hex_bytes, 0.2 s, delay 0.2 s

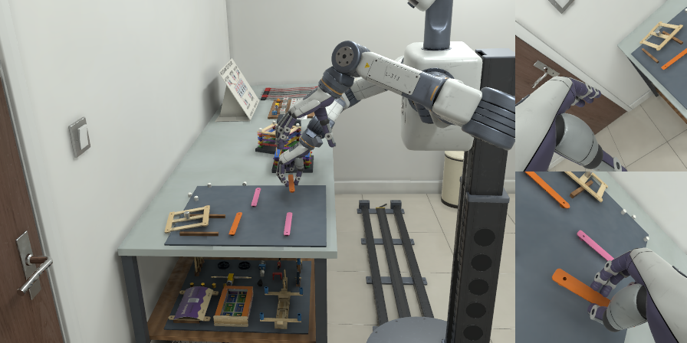R 77 694 1649, 0 100 0, -100 0 3, 15, tips 15 32 125, 24 62 125, 6 62 125, -9 40 63, -21 39 57. L 94 394 1172, 0 100 0, 98 0 -20, 96, tips 15 12 123, 21 -106 124, 4 -106 125, -13 -107 122, -28 -104 102. Base. Camera 761, -2 37 93, 100 6 0

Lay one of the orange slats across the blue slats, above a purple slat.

64A7A07327FE7FA618FF6800800800800800800800800800800800800800800800800800800800800800000800800800800800800800800800800800800800800800800800800
